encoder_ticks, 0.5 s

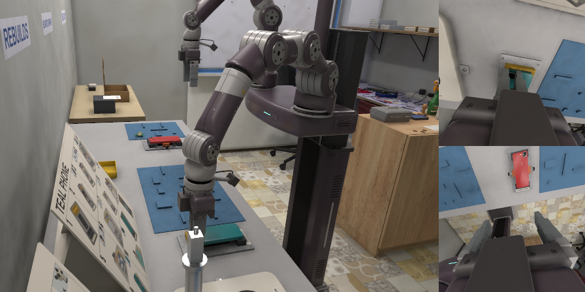R joints 8 -1 16 121 0 44 -8, 345 -227 283, 0 0 -100, 0 -100 0, 94. L joints 29 56 22 64 0 36 -29, 488 424 40, 1 0 -100, 0 -100 0, 14. Torso joints 754. Base. Camera 690 1092 534, -32 -88 -35, -94 32 6
2137,2040,2229,3421,2048,2550,1958,94,2376,2686,2304,2781,2049,2463,1717,14,754,0,0,2048

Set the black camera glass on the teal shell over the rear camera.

2137,2040,2229,3421,2048,2550,1958,94,2376,2686,2303,2781,2049,2466,1717,29,754,0,0,2048
